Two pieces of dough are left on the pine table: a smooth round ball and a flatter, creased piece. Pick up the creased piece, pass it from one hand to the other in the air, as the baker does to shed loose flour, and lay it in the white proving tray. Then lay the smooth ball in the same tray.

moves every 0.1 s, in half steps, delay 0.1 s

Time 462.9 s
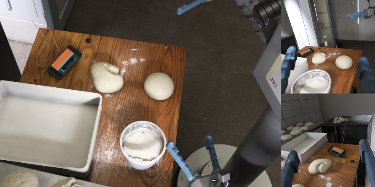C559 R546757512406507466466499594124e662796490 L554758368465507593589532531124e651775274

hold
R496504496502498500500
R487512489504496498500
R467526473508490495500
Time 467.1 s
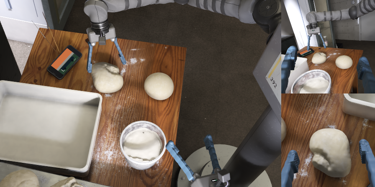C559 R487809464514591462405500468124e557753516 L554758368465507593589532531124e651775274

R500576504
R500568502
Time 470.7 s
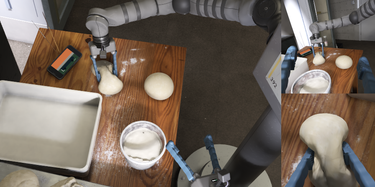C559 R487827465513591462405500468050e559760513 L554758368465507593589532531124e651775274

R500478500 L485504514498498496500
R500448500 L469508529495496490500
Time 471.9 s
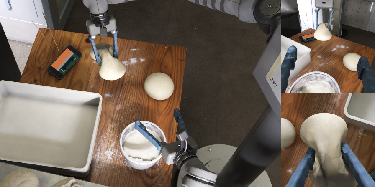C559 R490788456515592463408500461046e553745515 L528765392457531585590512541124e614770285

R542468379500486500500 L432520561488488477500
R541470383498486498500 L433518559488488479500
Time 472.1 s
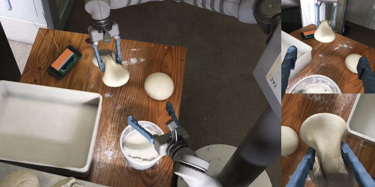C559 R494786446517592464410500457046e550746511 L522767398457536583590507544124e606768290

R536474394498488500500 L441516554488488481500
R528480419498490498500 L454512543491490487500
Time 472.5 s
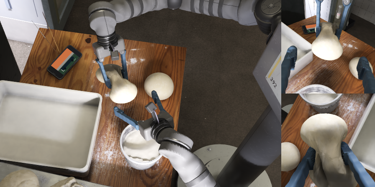C559 R499782429520592465413500451046e546747504 L512770407457546578587501548124e595765299

R505494487500498500500 L493502507
hold
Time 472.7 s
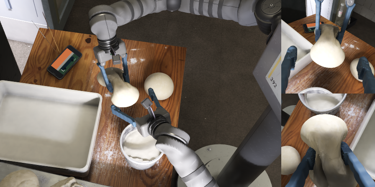C559 R500781426520591465413501451046e546747503 L511770408456547577587500550124e594764300

hold
R500498500498500500500
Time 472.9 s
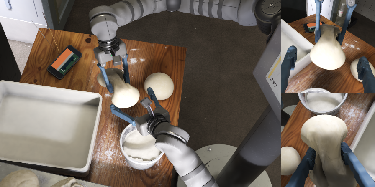C559 R500781426520592465413500450046e546747503 L511770408456547576587500550124e594764300

hold
hold
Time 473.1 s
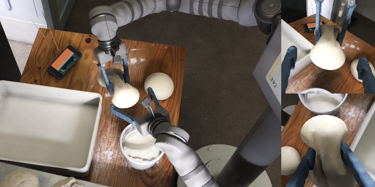C559 R500781426520591465413500450046e546747503 L511770408456547576587500550124e594764300

hold
L498506504
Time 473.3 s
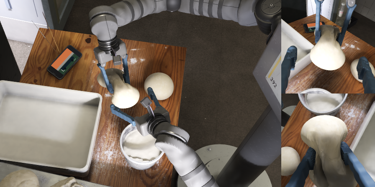C559 R500781426520591465413500450046e546747503 L511770408456547576587500550124e594764300

L495512511
L488522523
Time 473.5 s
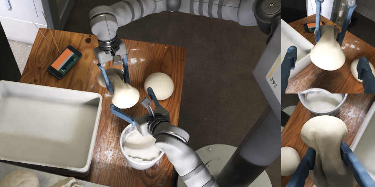C559 R500781426520591465413500450046e546747503 L511771409456547576587500550124e594764301

L483530534
L480538542
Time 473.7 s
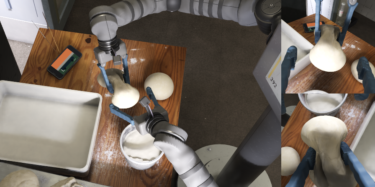C559 R500781426520591465413500450046e546747503 L509773411456547576587500550124e593765303

L480542544
L478542544500500500500
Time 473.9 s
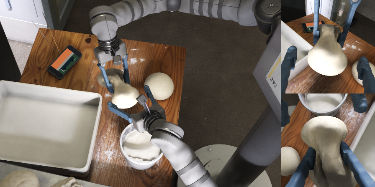C559 R500781426520591465413500450046e546747503 L507777415456547577587500550124e592767307

L480540540
L483532534
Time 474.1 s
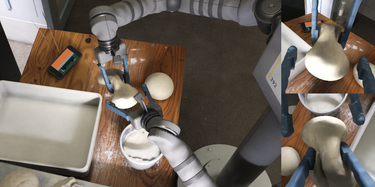C559 R500781426520591465413500450045e546747503 L506780419456547577587500549124e591768310

L488522523
L495512513
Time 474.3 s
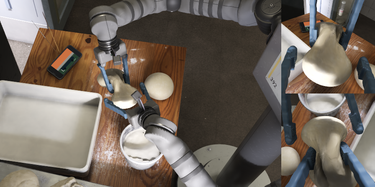C559 R500781426520591465413500450045e546747503 L504783421456547577587500549124e590769313

hold
hold
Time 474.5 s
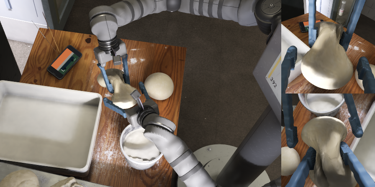C559 R500781426520591465413500450045e546747503 L504783422456547577587500550124e590769313

L500500500500500500460
L500500500500500500460
L500500500500500500460
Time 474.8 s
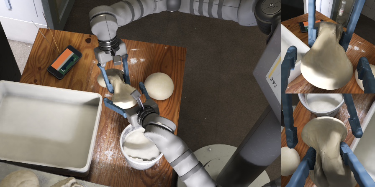C559 R500781426520591465413500450045e546747503 L504783422456547577587500550124e590769313

hold
L500500500500500500460
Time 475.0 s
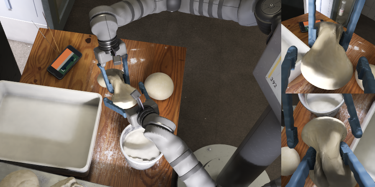C559 R500781426520591465413500450045e546747503 L504783422456547577587500550103e590769313

L500500500500500500460
L500500500500500500490
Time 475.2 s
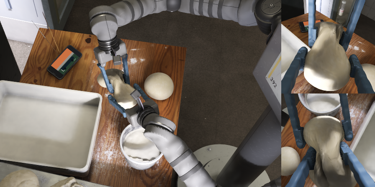C559 R500781426520591465413500450045e546747503 L504783422456547577587500550085e590769313

L500500500500500500490
L500500500500500500490
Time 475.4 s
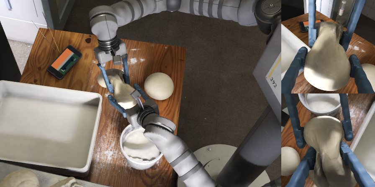C559 R500781426520591465413500450045e546747503 L504783422456547577587500550076e590769313

L500500500500500500490
L500498500500500500490
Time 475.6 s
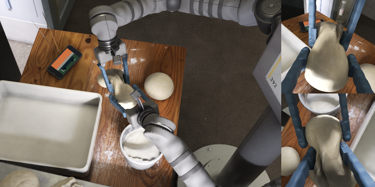C559 R500781426520591465413500450045e546747503 L504783422456547576587500550068e590769313

L500498500500500500490
L500498500500500500490
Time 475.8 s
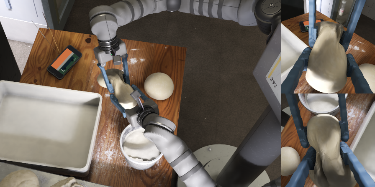C559 R500781426520591465413500450045e546747503 L504783422456547576587500550060e590769313

L500498500500500500490
L500498500500500500490
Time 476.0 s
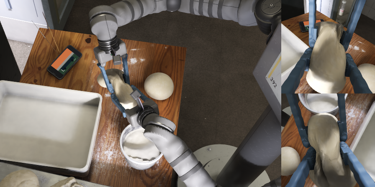C559 R500781426520591464413500450045e546747503 L504783422456547576587500550053e590769313

L500498500500500500490
L500498500500500500490
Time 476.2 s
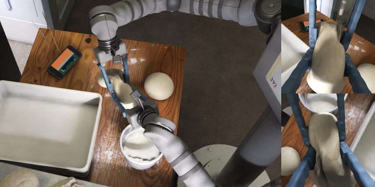C559 R500781426520591464413500450045e546747503 L504783422456548576587500550047e590769313

L502500500500500500490
hold
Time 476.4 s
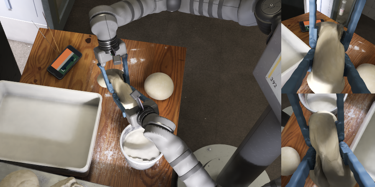C559 R500781426520591464413500450045e546747503 L504783421456548576587500550041e590769313

hold
L500498502
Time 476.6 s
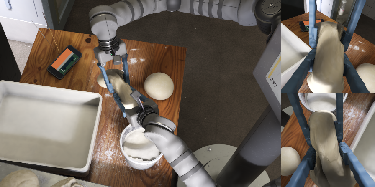C559 R500781426520591464413500450045e546747503 L504784421456548576587500550041e590769313

L500498502502500502495
hold
hold
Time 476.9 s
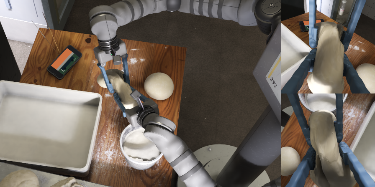C559 R500781426520591464413500450045e546747503 L504783422456547576587500550040e590770313

L500498500500500500500
hold
